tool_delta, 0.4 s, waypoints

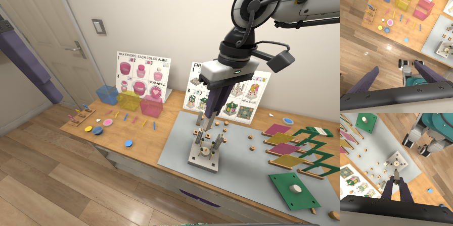R 140 267 264, 0 100 1, -93 1 -37, 20. L -300 139 169, 0 100 0, 98 0 22, 128. Base. Camera 542, 0 72 70, 100 0 0

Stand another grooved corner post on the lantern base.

R532542524500500575493 L500500500500500501500 B500500500
